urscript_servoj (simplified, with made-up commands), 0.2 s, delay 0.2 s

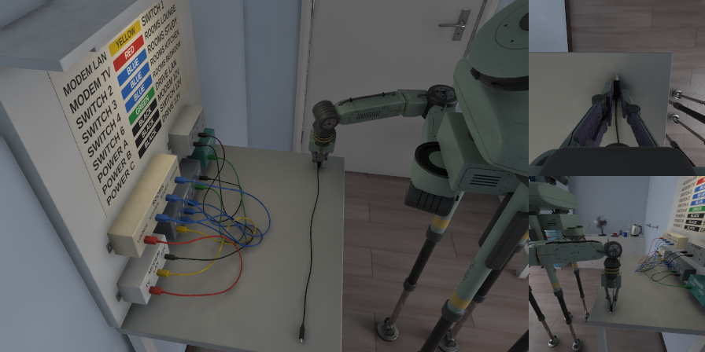R joints 106 97 -87 129 84 -94 113, 507 -309 22, 0 -26 -97, -100 1 0, 11. Torso joints 602. Base. Camera 530 758 894, 12 -74 -67, -99 -16 0
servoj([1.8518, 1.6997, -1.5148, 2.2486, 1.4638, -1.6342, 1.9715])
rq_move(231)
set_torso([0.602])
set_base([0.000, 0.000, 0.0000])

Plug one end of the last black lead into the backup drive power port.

servoj([1.8514, 1.7088, -1.4898, 2.2441, 1.4853, -1.6460, 1.9582])
rq_move(255)
